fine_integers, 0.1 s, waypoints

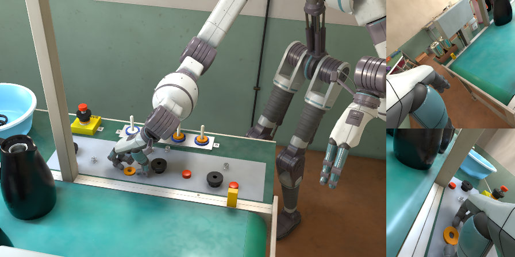R 816 -23 1, -1 1 -100, 47 -88 -1, 27, tips 24 25 133, 25 91 135, 8 55 93. L 517 522 250, 0 0 -100, -94 -34 0, 119, tips 21 14 152, 30 -130 154, 6 -130 154. Base. Camera 1368 933 992, -53 -61 -59, -77 64 3
81568,-2324,128,-30388,-7561,100,2734,2435,2491,13342,2464,9061,13515,838,5469,9326,51668,52193,25033,25691,-18044,-72,11900,2137,1350,15194,2993,-12960,15360,578,-13012,15448,0,0,0

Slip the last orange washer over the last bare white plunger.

81548,-2327,-70,-30369,-7617,54,1969,2444,3016,13343,2612,8355,13509,836,5475,9331,51670,52170,24970,25693,-18046,-67,11900,2134,1348,15195,2994,-12956,15361,578,-13006,15449,-30,97,-3
